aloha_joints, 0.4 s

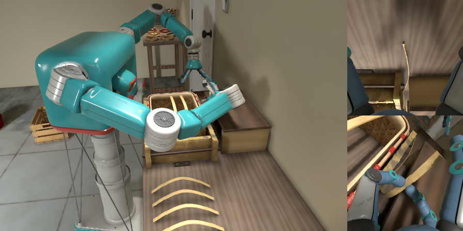R joints 69 29 -58 72 -56 66 -150, 474 34 145, -32 80 -51, 95 28 -15, 6, tips 0 -9 112, 81 0 119, 0 10 111, -81 0 119. L joints 88 94 -101 121 -76 55 97, 384 359 96, 6 -23 -97, 51 84 -17, 126, tips 0 105 99, 104 0 100, 0 -104 100, -104 0 100. Torso joints 391. Base. Camera 467 -929 628, -14 86 -49, 99 14 -3
[1.538, 1.633, -1.756, 2.104, -1.333, 0.953, 1.687, 1.00, 0.000, 0.105, 0.099, 0.104, 0.000, 0.100, 0.000, -0.104, 0.100, -0.104, 0.000, 0.100, 1.211, 0.509, -1.004, 1.262, -0.978, 1.160, -2.622, 0.05, 0.000, -0.009, 0.112, 0.081, 0.000, 0.119, 0.000, 0.010, 0.111, -0.081, 0.000, 0.119, 0.391, 0.000, 0.000, 0.000]

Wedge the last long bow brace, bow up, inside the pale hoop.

[1.537, 1.633, -1.756, 2.104, -1.332, 0.953, 1.686, 1.00, 0.000, 0.105, 0.099, 0.105, 0.000, 0.098, 0.000, -0.105, 0.099, -0.106, 0.000, 0.098, 1.216, 0.493, -1.009, 1.259, -0.985, 1.149, -2.612, 0.00, 0.000, -0.004, 0.108, 0.080, 0.000, 0.119, 0.000, 0.006, 0.109, -0.080, 0.000, 0.119, 0.391, 0.000, 0.000, 0.000]
